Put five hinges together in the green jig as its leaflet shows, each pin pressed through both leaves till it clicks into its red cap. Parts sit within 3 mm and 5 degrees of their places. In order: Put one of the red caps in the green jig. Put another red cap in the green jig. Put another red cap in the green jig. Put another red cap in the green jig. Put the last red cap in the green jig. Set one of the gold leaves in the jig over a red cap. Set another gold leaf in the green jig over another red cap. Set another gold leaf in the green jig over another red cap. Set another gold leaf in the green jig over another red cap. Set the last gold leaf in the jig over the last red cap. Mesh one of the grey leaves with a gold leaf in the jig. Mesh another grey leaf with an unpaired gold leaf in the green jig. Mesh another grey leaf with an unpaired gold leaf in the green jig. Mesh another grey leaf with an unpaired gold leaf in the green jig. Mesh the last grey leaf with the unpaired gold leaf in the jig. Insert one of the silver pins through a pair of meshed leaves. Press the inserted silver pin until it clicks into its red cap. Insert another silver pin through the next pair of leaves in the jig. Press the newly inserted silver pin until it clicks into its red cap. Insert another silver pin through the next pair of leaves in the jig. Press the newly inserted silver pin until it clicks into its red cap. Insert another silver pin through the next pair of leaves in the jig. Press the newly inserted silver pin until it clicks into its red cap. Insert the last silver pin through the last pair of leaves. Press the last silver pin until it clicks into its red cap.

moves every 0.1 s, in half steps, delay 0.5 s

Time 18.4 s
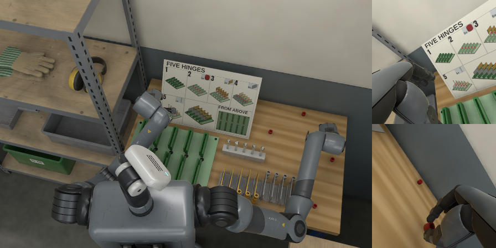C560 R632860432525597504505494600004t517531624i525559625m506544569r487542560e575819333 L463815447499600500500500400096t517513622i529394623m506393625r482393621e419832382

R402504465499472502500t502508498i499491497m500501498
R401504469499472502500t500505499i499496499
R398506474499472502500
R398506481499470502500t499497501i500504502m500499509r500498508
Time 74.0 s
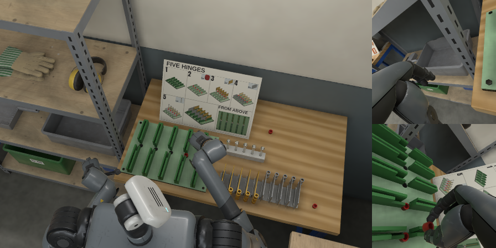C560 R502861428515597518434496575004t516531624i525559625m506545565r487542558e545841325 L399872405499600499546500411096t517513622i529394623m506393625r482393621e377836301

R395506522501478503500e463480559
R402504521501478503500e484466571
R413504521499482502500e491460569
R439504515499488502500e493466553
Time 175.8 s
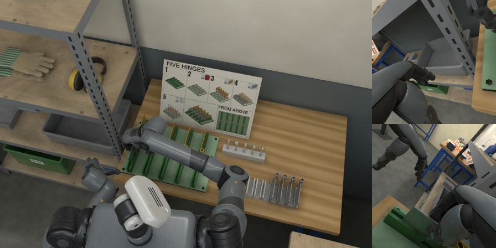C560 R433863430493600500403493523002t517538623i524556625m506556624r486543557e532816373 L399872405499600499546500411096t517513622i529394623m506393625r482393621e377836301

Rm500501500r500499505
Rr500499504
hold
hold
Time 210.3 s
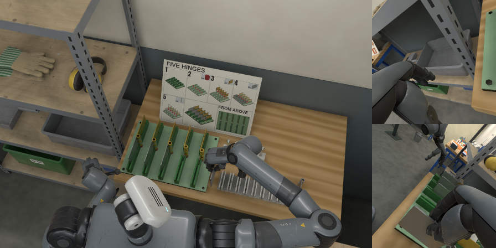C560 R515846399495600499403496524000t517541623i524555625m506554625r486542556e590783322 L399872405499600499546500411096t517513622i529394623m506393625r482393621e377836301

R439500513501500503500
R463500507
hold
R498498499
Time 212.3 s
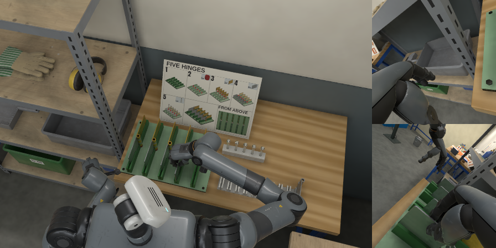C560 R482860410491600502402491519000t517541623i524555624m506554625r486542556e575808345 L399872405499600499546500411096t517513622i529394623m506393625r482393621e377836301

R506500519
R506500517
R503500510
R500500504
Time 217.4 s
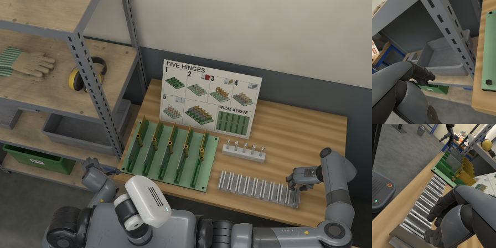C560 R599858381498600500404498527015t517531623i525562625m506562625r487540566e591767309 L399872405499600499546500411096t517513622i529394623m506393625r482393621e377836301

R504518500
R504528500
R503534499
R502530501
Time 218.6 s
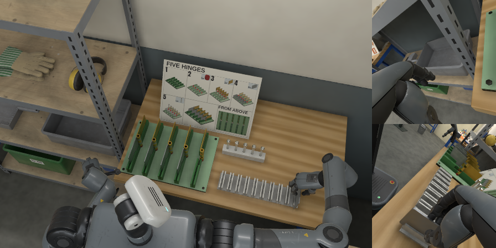C560 R602867380499600500404499527015t517531623i525562625m506562625r487540566e591777310 L399872405499600499546500411096t517513622i529394623m506393625r482393621e377836301

Rt500506500i499494500m500494500
Rt500507499i500499499m500499499
Ri500498499m500498498
Rt501511496i499493497m500493496r500500499
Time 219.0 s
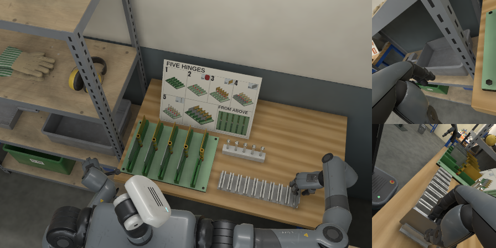C560 R602867380499600500404499527010t517532624i525559625m506558625r487540566e591777310 L399872405499600499546500411096t517513622i529394623m506393625r482393621e377836301

Rt503519492i499487495m500487494r500500497
Rt504526487i499483493m500484492
Rr500500497
Rr500500497
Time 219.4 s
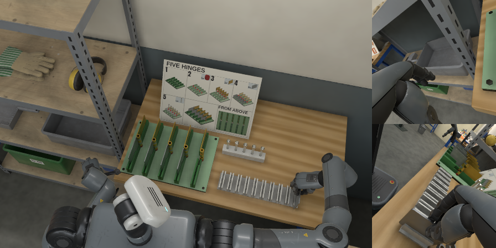C560 R602867380499600500404499527001t517538624i524555625m506555625r487540566e591777310 L399872405499600499546500411096t517513622i529394623m506393625r482393621e377836301

R500488500r500500497
R500476500r500500497
R493462502
R480456503r500501497
R452460509500498500500
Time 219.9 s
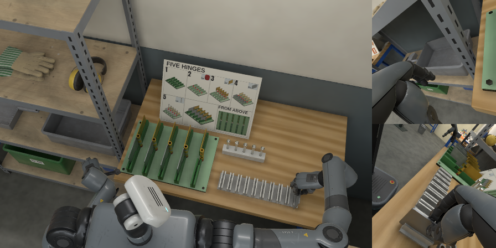C560 R602867380499600500404499527000t517540623i524554625m506554625r487540564e591777310 L399872405499600499546500411096t517513622i529394623m506393625r482393621e377836301

R424470514
R407476518499498502500m500487493r500501498
R400474522
R398474521501500503500
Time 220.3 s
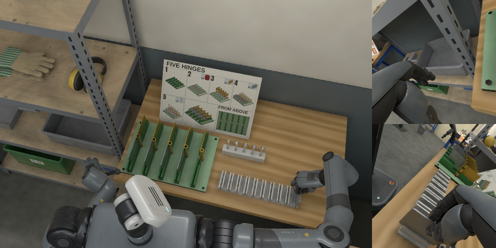C560 R601863380499600500404499527000t517540623i524553624m506553624r487540560e591773309 L399872405499600499546500411096t517513622i529394623m506393625r482393621e377836301

R396472521
R397474519500498504500
R398478521
R397482523e505520504
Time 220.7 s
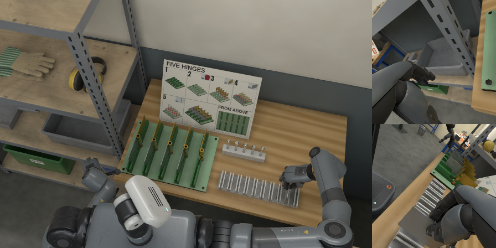C560 R587856383499600500403499526000t517540623i524554625m506553624r487541558e590763309 L399872405499600499546500411096t517513622i529394623m506393625r482393621e377836301

R397484523501498503500e507534509
R398488521
R395492522501500503500
R395496522503500503500
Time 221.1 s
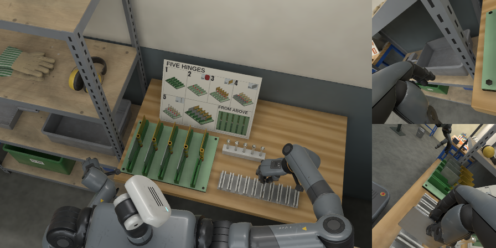C560 R564850388497600499403498525000t517540623i524554625m506553625r487542556e589757310 L399872405499600499546500411096t517513622i529394623m506393625r482393621e377836301

R393498522
R393498522501498503500
R395498522500498504500
R402498521
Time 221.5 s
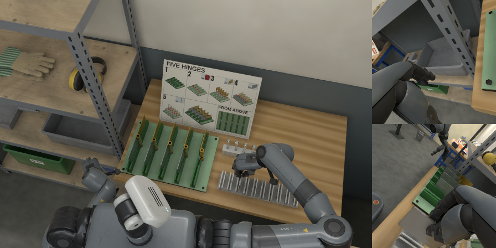C560 R541847393496600499403496524000t517540623i524554625m506553625r487542556e590765312 L399872405499600499546500411096t517513622i529394623m506393625r482393621e377836301

R412498518
R437500513
R461500507
R484500503501500503500e496504509
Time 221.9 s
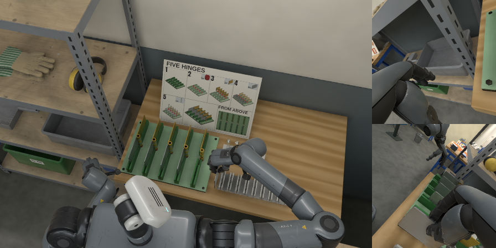C560 R518846397494600500403495523000t517540623i524554625m506553625r487542556e590782321 L399872405499600499546500411096t517513622i529394623m506393625r482393621e377836301

hold
R501498498502500501500
R500498500
hold
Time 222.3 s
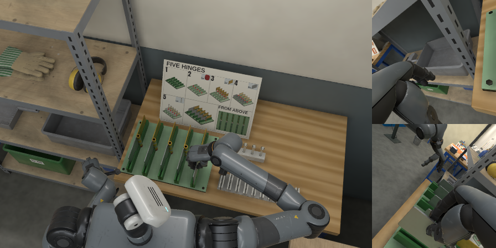C560 R500846401493600500403493522000t517540623i524554625m506553625r487542556e586794333 L399872405499600499546500411096t517513622i529394623m506393625r482393621e377836301

hold
hold
R503508503
R507518509
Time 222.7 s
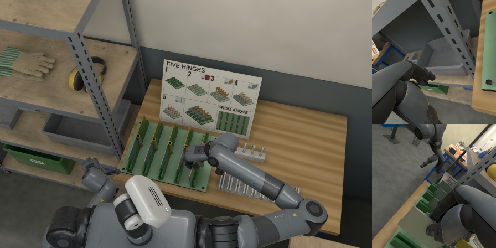C560 R497846402492600500403492522000t517540623i524554625m506553625r487542556e585795334 L399872405499600499546500411096t517513622i529394623m506393625r482393621e377836301

R510530514
R509538516502498501500
R507534511
R503524503
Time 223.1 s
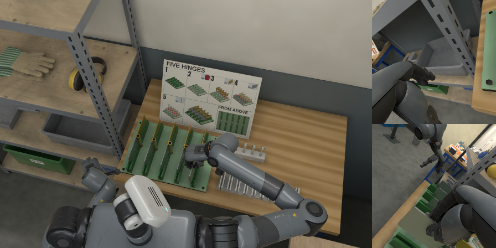C560 R497847402492600501403492522000t517540623i524554625m506553625r487542556e585795334 L399872405499600499546500411096t517513622i529394623m506393625r482393621e377836301

R500522500
R499526502
R500528504
R502526505
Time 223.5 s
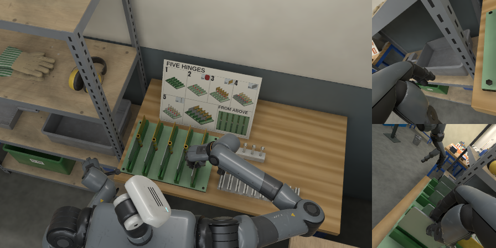C560 R499854405492600501403492522000t517540623i524554625m506553625r487542556e584798335 L399872405499600499546500411096t517513622i529394623m506393625r482393621e377836301

R505516510
R504506517
R506500519
R506500519
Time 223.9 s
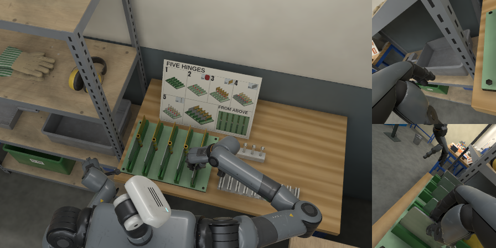C560 R499860406492600501403492522000t517540623i524554625m506553625r487542556e583801335 L399872405499600499546500411096t517513622i529394623m506393625r482393621e377836301

R506500519
R504500517
R503500510i499483493r500501500
hold
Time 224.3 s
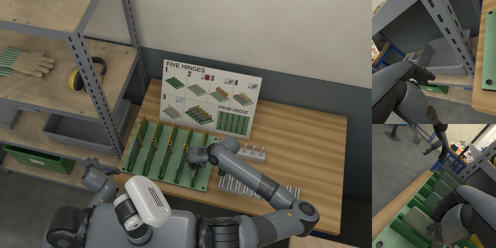C560 R500863408492600502403492521000t517540623i524554625m506553625r487542556e582803336 L399872405499600499546500411096t517513622i529394623m506393625r482393621e377836301

hold
hold
Rt503520492i499487495m500491496
Rt501507498i500496499m500497499
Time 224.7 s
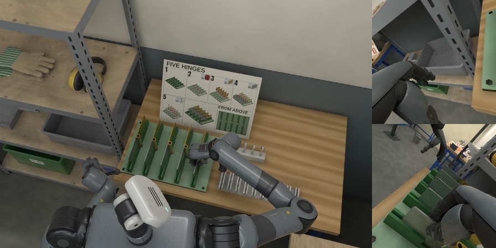C560 R501863412492600501403492521000t517540623i524554625m506553625r487542556e581803338 L399872405499600499546500411096t517513622i529394623m506393625r482393621e377836301

R500502500t500499500i500501500m500501500
Rt500499500i500501500
Rt500499499i500502499m500502499
Rt500498500i500502500m500502500
Rt500495500i501508500m500507500r500499502
Rt500493500i501507500m500507500r500499505
Rt500495500r500497507
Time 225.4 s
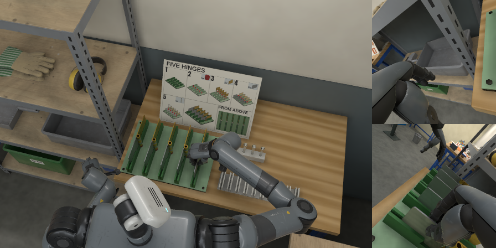C560 R501863412492600502403492522000t517538623i524555625m506554625r486543556e581803338 L399872405499600499546500411096t517513622i529394623m506393625r482393621e377836301

Rt500498500i500501499m500502500r500498507
Rr500499505
Rr500500503
Rr500500502
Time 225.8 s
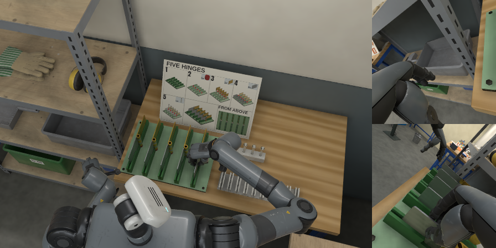C560 R501863412492600502403492522008t517535623i525559625m506559625r487542557e581804338 L399872405499600499546500411096t517513622i529394623m506393625r482393621e377836301

hold
hold
R500488500
R502476501
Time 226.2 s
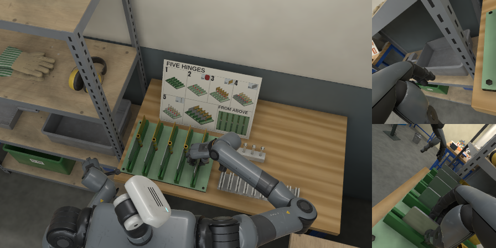C560 R501863412492600502403492522014t517531623i525562624m506562625r487540565e581804338 L399872405499600499546500411096t517513622i529394623m506393625r482393621e377836301

R507466503
R516462502t500497500i500504500m500503500
R544468508498502499500
R572480514499502497500m500503500
R592486518499502497500
R602488519499502497500
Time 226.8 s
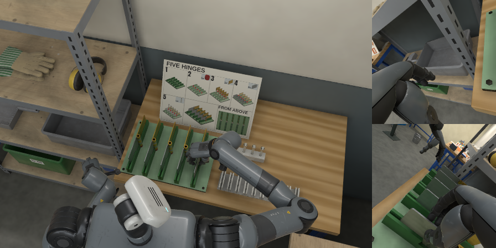C560 R501861412492600502403492522014t517531623i525562624m506562625r487540567e581802338 L399872405499600499546500411096t517513622i529394623m506393625r482393621e377836301

R604490520499502497500
R606494521497502497500e509474493
R604498520498502495500
R606498521500502496500
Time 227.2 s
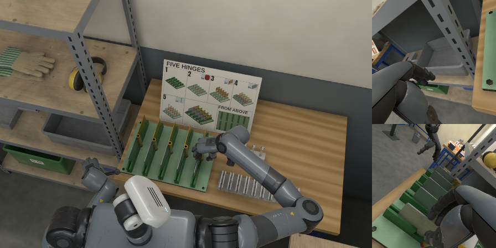C560 R510854414493600501403493522020t516529623i525565624m506565625r487540567e584797336 L399872405499600499546500411096t517513622i529394623m506393625r482393621e377836301

R604500520499502497500
R604500520499502497500
R597498520500502496500
R585498517500502496500
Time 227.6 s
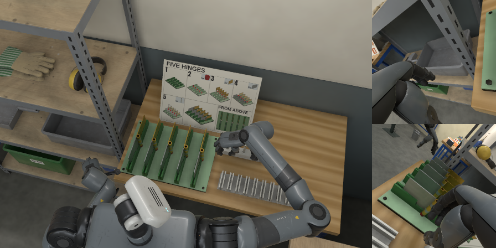C560 R533852419495600501403495524020t516529623i525566624m506565625r487540567e587792333 L399872405499600499546500411096t517513622i529394623m506393625r482393621e377836301

R562500511
R536500507499502497500
R518500504
hold
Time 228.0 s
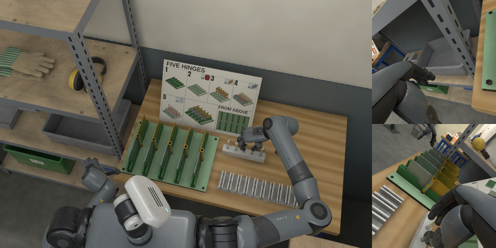C560 R556852423497600500403497526020t516529623i525566624m506565625r487540567e587790333 L399872405499600499546500411096t517513622i529394623m506393625r482393621e377836301

hold
hold
R497508497
R493518495
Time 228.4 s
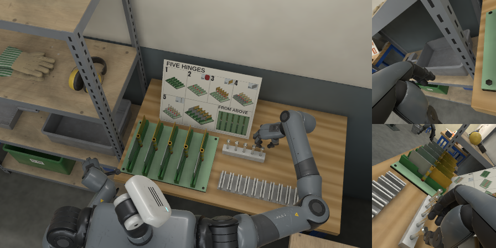C560 R571852426498600500404499527020t516529623i525566624m506565625r487540567e586791337 L399872405499600499546500411096t517513622i529394623m506393625r482393621e377836301

R495530496
R497538497
R499536497e497508503
R501530498
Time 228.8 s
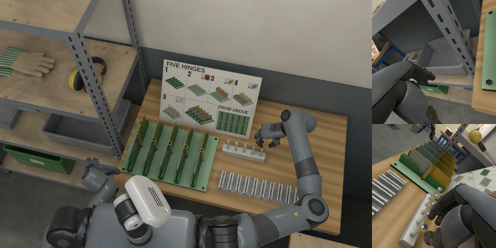C560 R571852426499600500404499527020t516529623i525566624m506565625r487540567e586791337 L399872405499600499546500411096t517513622i529394623m506393625r482393621e377836301

R502522501
R500520500
R500510500
hold
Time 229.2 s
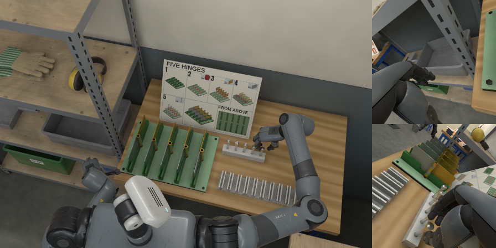C560 R570858425499600500404499527020t516529623i525566624m506565625r487540567e585793337 L399872405499600499546500411096t517513622i529394623m506393625r482393621e377836301

hold
Rt500504500i500497500m500495500
R500500500
Rm500495500
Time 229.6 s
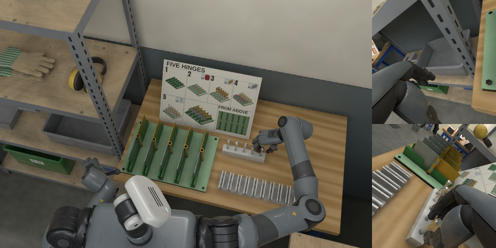C560 R571864425499600500404499527020t516529623i525566624m506565625r487540567e584795338 L399872405499600499546500411096t517513622i529394623m506393625r482393621e377836301

Rt500503501i500497501m500495500
Rt500503501i500497501m500495500
Rt500504500i500496500m500495500
Rt500506500i499493500m500495500
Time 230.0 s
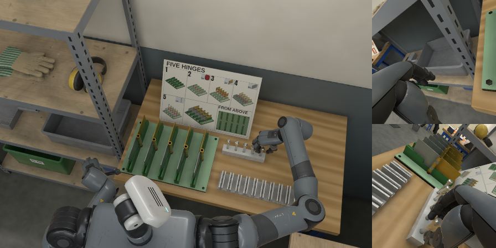C560 R571864425499600500404499527019t517529623i525565624m506565625r487540567e584795338 L399872405499600499546500411096t517513622i529394623m506393625r482393621e377836301

Rt500506500i499494500m500495500
Rt500505500i499494500
Rt501503499i500497499m500499499
Rt501507497i500496498m500498498r500500498
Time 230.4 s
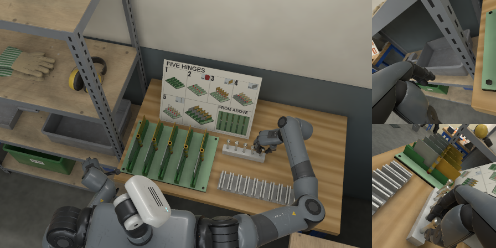C560 R571864425499600500404499527010t517533624i525562625m506558625r487540567e584795338 L399872405499600499546500411096t517513622i529394623m506393625r482393621e377836301

Rt502509496i500495497m500497498r500500497
hold
Rt501509498i499493498m500496499r500500497
Rt501508498i499492498r500500497
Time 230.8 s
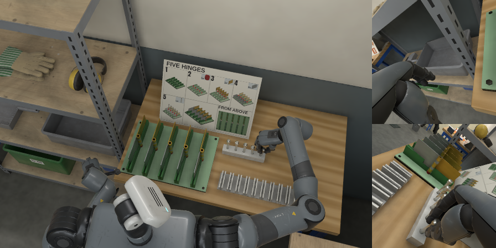C560 R571864425499600500404499527002t516537625i524557626m506553625r487540567e584795338 L399872405499600499546500411096t517513622i529394623m506393625r482393621e377836301

Rm500498499
Rr500500497
R500494500
R500482500
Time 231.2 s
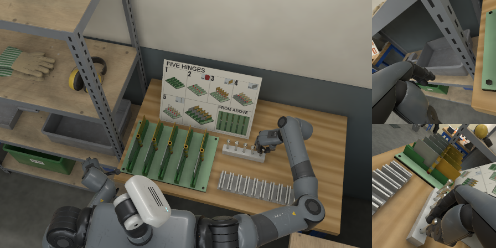C560 R571864425499600500404499527000t517540623i524557625m506552624r487540564e584795338 L399872405499600499546500411096t517513622i529394623m506393625r482393621e377836301

R500464500m500499500r500501498
R500440500
R498418499
R496404499r500501498
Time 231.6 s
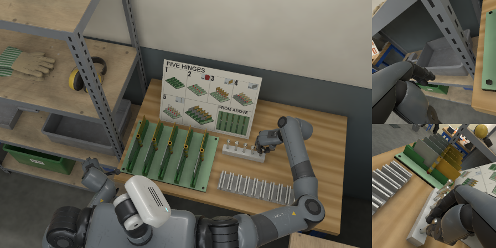C560 R571864425499600500404499527000t517540623i524557625m506550624r487540561e584795338 L399872405499600499546500411096t517513622i529394623m506393625r482393621e377836301

R482408502
R457422507e506468502
R429444512e502478507
R410468513e497494514
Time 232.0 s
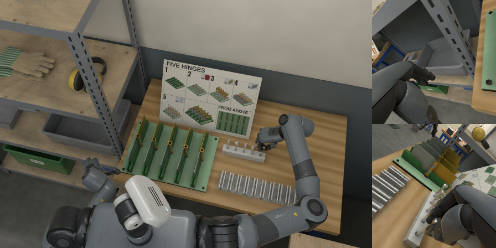C560 R571856425499600500404499527000t517540623i524557625m506550624r487541558e585792336 L399872405499600499546500411096t517513622i529394623m506393625r482393621e377836301

R397482517
R395492518
R395498518
R396500516
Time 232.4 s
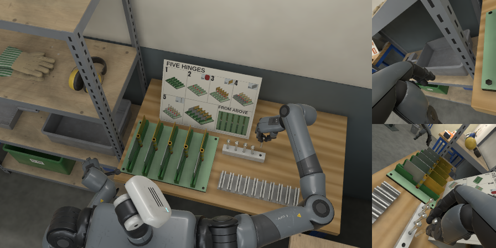C560 R566837426499600500404499527000t517540623i524557625m506550624r487542557e587784335 L399872405499600499546500411096t517513622i529394623m506393625r482393621e377836301

R394500515
R394500515e477512543
R393502517
R395502518
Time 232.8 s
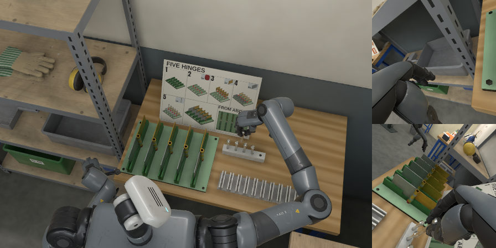C560 R544832429500600499404500527000t517540623i524557625m506550624r487542556e586785340 L399872405499600499546500411096t517513622i529394623m506393625r482393621e377836301

R395502518t500507497m500501500r500501500
R397502517
R396504516
R394506515
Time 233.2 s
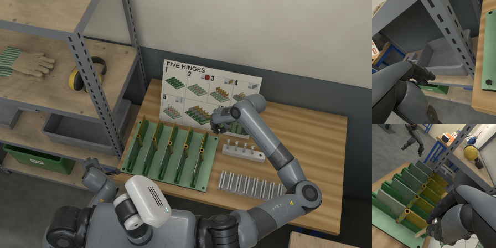C560 R524832432499600499404500527000t517540623i524557625m506550624r487542556e581789349 L399872405499600499546500411096t517513622i529394623m506393625r482393621e377836301

R395506518
R395504518
R394504515e435500548
R396506516
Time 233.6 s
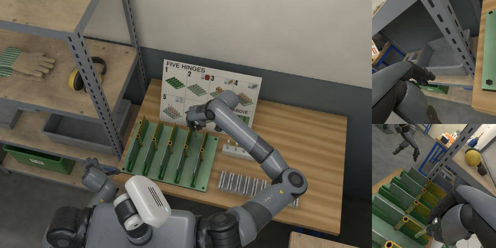C560 R498833437499600499404500527000t516540623i524557625m506551624r486543556e572793361 L399872405499600499546500411096t517513622i529394623m506393625r482393621e377836301

R399506518
R406504516
R425504512
R450504509
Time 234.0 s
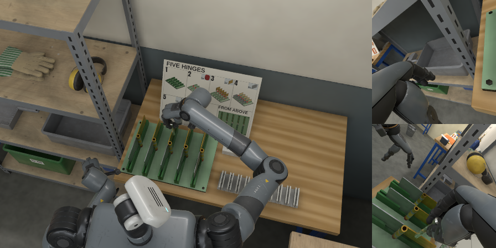C560 R474834441499600499404500527000t516540623i524557625m506551624r486543556e559796372 L399872405499600499546500411096t517513622i529394623m506393625r482393621e377836301

R474500505t502507498i499492497
hold
hold
hold
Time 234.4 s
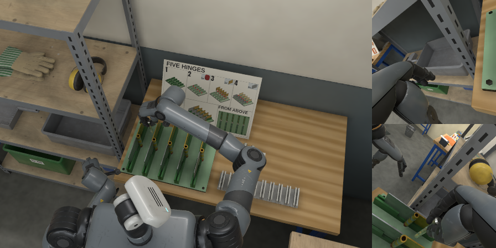C560 R452835444500600499404500527000t516540623i524557625m506551624r486543556e543795381 L399872405499600499546500411096t517513622i529394623m506393625r482393621e377836301

R500500500
R495502496
R488504491499500504500
R483506487498500506500
